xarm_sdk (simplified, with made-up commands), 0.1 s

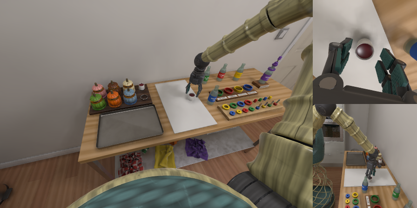R 684 -456 80, 0 1 -100, -73 -68 -1, 62. Base. Head -16 45. Camera 128 -24 619, 67 -20 -71, -28 -96 0
arm.set_servo_cartesian([683.7, -456.1, 80.0, -179.6, 0.4, -47.2])
arm.set_gripper_position(472)
base.move(0.0, 0.0, 0.0)
head.move(-16.3, 45.3)

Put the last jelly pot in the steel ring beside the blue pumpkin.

arm.set_servo_cartesian([684.2, -455.7, 69.5, -179.6, 0.4, -47.2])
base.move(0.1, 0.0, 0.0)
